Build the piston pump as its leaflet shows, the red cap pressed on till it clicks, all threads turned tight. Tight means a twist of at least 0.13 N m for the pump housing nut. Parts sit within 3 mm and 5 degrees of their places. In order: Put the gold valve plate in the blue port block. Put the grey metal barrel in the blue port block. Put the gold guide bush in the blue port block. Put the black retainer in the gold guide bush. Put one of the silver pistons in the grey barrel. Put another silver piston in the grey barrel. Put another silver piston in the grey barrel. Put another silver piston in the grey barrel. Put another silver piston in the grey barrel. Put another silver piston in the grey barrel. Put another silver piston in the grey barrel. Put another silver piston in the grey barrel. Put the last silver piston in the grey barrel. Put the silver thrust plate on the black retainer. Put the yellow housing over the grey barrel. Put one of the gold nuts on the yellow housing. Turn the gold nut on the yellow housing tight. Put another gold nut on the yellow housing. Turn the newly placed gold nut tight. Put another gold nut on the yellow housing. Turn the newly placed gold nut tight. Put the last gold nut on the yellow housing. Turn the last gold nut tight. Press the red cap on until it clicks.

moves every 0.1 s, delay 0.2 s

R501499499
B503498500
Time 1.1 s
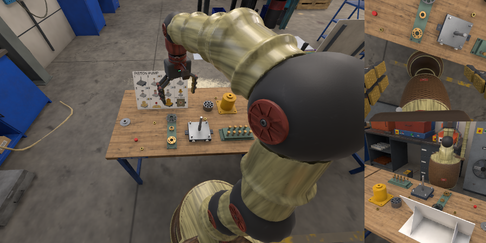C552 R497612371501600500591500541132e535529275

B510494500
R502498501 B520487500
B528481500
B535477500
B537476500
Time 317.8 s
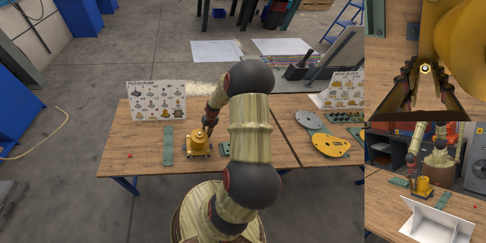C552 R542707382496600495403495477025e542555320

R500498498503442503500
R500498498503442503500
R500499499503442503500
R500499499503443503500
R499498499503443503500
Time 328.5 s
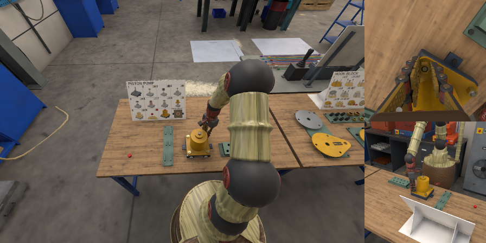C552 R541708382495600495551498414019e542556321

R499498500497561496500
R500498500497560497500
R500498500498560497500
R500498500498561497500
R500498500497561497500
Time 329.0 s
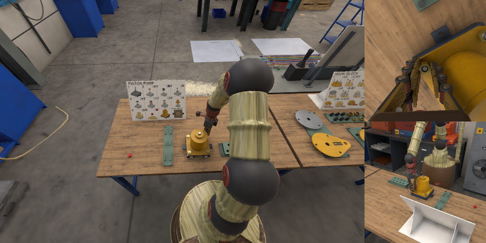C552 R541708382496600494461493408019e542556322

R500498500497556497510
R500498500498537498506
R501498499499516499500
hold
hold
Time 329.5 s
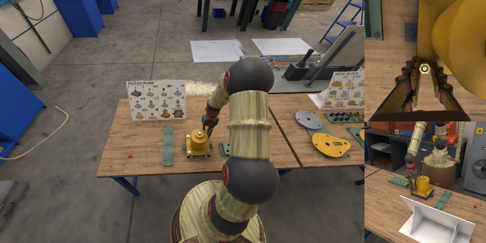C552 R541708382495600495401495487019e543555322

R499499499500500500500
Re498504498
hold
R500498498
hold
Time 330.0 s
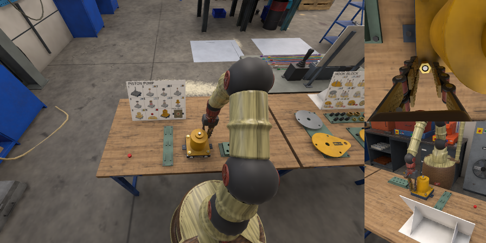C552 R541708382495600495401495491025e542556322

hold
hold
R500498499502477501500
R500498499503454502500
R500498499503441503500
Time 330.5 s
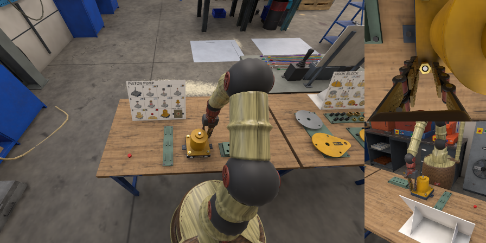C552 R541708382495600495401495489025e543556322

R500498499503440503500
R500498499503440503500
R500498499503440503500
R500499499503440503500
R500499499503439503500
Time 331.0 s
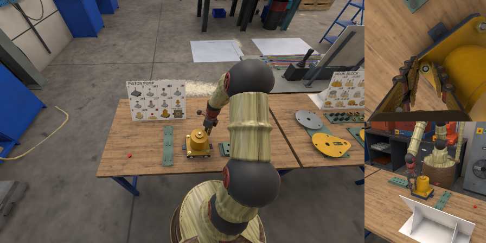C552 R542708382495600495456494410025e543556321

R500499499503439503500
R500498499503440503500
R500498499503440503500
R500498499503444503489
R499499498502463502500
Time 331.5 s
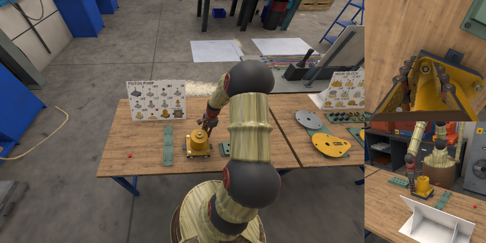C552 R542708382495600495556499417025e543556321

R499499498500488501500
R500498499499519499500
R500498500498544498500
R500498499497558497500
R500498499497561497500
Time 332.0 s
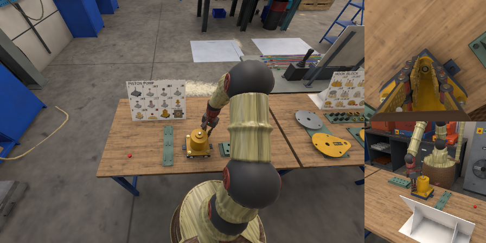C552 R542708382495600495575500434019e543556321

R500498499497560497492
R500498499497560496500
R500498499497560496500
R500498499497560497500
R500498499497560497500
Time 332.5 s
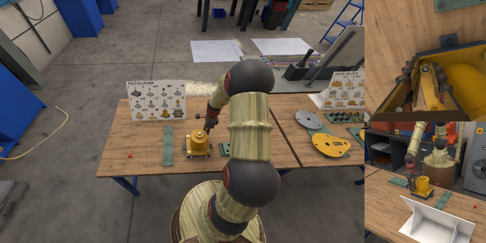C552 R542708382495600495491494401019e543556321

R500498500497560497500
R500498500497560497500
R500498500497557497510
R500498500498538498506
R500498500499512499500
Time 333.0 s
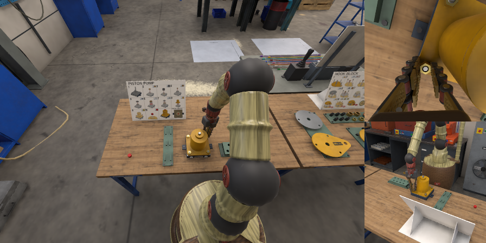C552 R542708382495600495410494458019e543556322

R500498500501480501500
R500499498502456503500
R500499498503443503500
R500499498503440503500
R499498498503439503500
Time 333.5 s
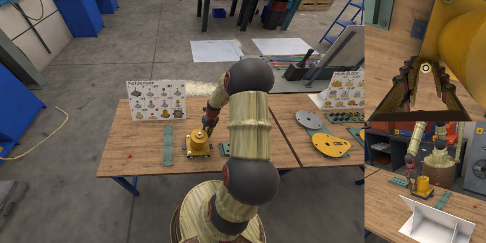C552 R542708382495600495408494462025e543556322

R499498498503439503500
R500498499503440503500
R500498499503440503500
R500498499503440503500
R500498499503440503500
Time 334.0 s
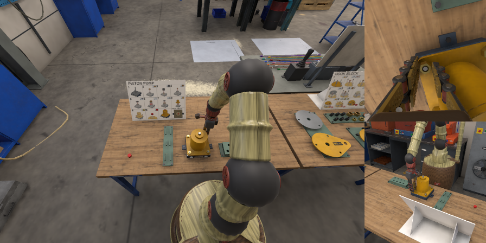C552 R542708382496600495497495400025e543556321

R500499499503440503500
R500499499503443503489
R500499499502462502500
R500498499500488501500
R500498499499520499500
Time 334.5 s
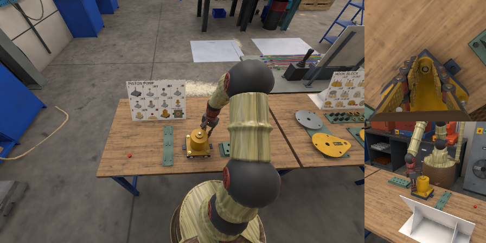C552 R542708382495600495583501444025e543556321

R500499499498544498500
R499499498497557497500
R499499499497560497500
R500499500497561497500
R501499500498561497500
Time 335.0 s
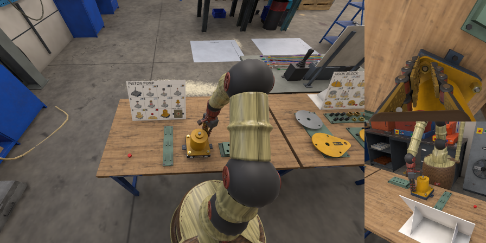C552 R542708382495600494542497409019e543556322

R501499500497560497492
R501499499497560497500
R501499499497560497500
R501499499497560496500
R501499499496560496500
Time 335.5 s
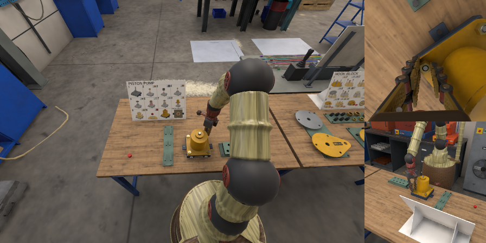C552 R542708382495600495443493418019e543556322

R501499499496557497510
R500499498498538498506
R500498498499516499500
R500498498500503500500
hold
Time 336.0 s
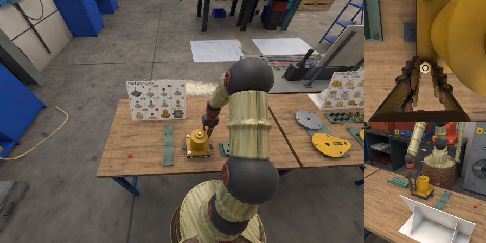C552 R542708382495600495401495490020e543555322

Re499506500
hold
hold
hold
R500499499
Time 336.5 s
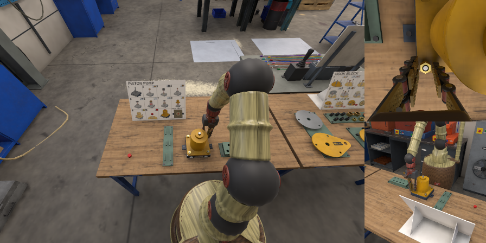C552 R542708382495600495401495490025e543556322

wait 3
R499498499501477501500
R499498498502454502500
R500498499503441503500
R500498499503440503500
R500498499504440503500
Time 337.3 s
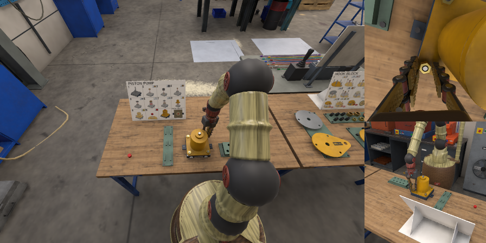C552 R541708382495600495408494462025e542556322

R500498499503440503500
R500498499503440503500
R500499499503440503500
R500499499503440503500
R500499498503440503500
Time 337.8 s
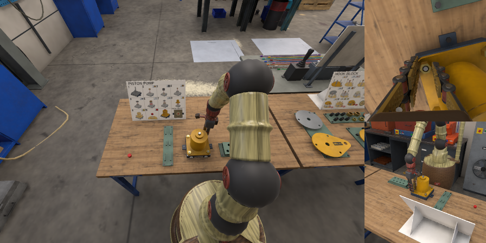C552 R542708382495600495497495400025e543556321

R500498498503439503500
R500499498503443503489
R500498499502462502500
R499498499500488501500
R499498499499520499500
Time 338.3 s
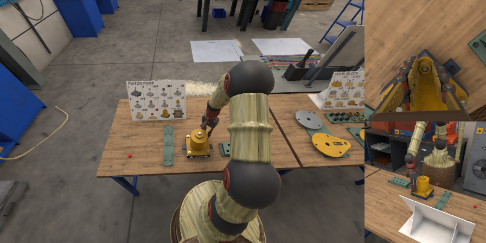C552 R542708382495600495583501444025e543556321

R500499499498544498500
R499499499498557497500
R499499500497561497500
R499499500497561497492
R500499500497560497500
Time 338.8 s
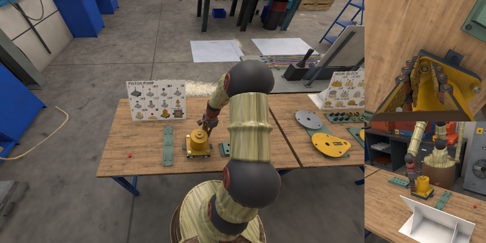C552 R542708382495600495542497409019e543556321

R500499500497560497500
R500499500497560497500
R500499500497561497500
R500499500497560496500
R500499500497560496500
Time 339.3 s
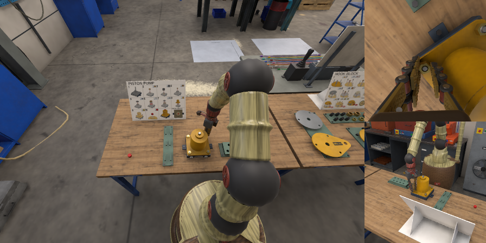C552 R541708382495600495443493418019e543556322

R501499499498556497510
R501498499499538498506
R501498499500513500500
R501498499501480501500
R501498499502455502500
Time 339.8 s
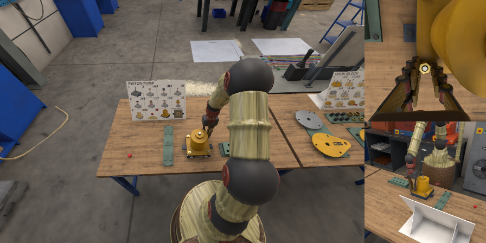C552 R542708382495600495401495489019e543556322

R500499498503442503500
R499499498503440503500
R499499498503440503500
R499498499503440503500
R500498499503440503500
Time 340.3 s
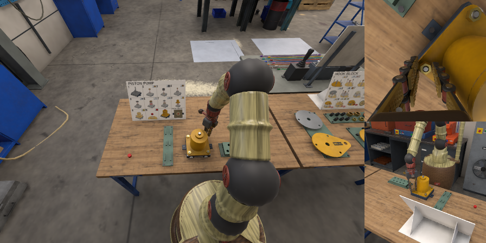C552 R542708382495600495439493421025e543556322

R500498499503440503500
R500498499503440503500
R500498499503440503500
R500498499503440503500
R500499499503443503489
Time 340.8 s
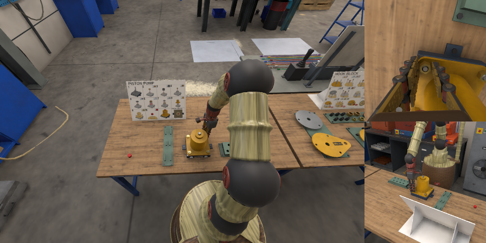C552 R541708382495600495528496404025e543556321

R500499499502462502500
R500499499501488501500
R500498499499520499500
R499498499498544498500
R499498499497558497500
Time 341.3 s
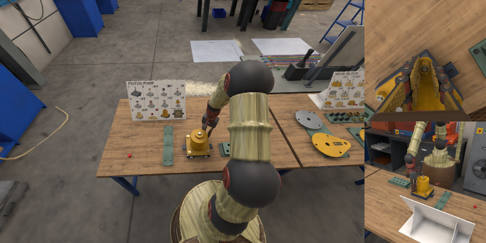C552 R542708382495600495584501446020e543556321

R499498499497561497492
R499498500497561497500
R499498500497560497500
R499498500497560496500
R499498500497561496500
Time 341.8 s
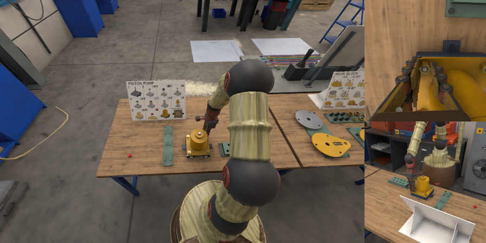C552 R542708382495600495512495401019e543556322

R499498500498561497500
R500498500498561497500
R500498500497560497500
R500498500497556497510
R500498500499538498506
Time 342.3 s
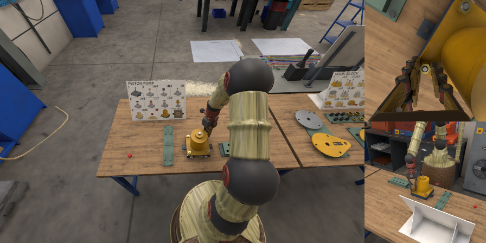C552 R541708382495600495414493449019e543556322

R500498500500517499500
hold
hold
R500499498
hold
